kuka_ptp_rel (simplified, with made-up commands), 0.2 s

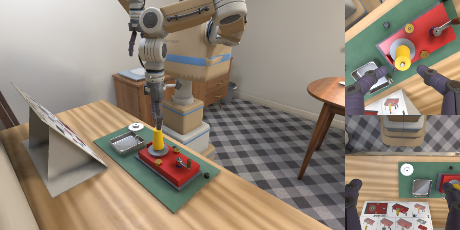R joints 133 -9 -89 89 -84 41 101, 284 4 337, 0 0 -100, 0 100 0, 126, tips 0 -74 146, 0 74 147. L joints 116 31 -121 94 -71 20 32, 428 286 179, -1 0 -100, 47 88 0, 46, tips 0 31 146, 0 -31 147. Torso joints 503. Base. Camera 801 765 522, -60 -65 -47, -73 68 0

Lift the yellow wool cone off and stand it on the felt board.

L: PTP_REL {A1 -2.22, A2 0.04, A3 -0.30, A4 -0.26, A5 1.37, A6 -1.85, A7 0.08}
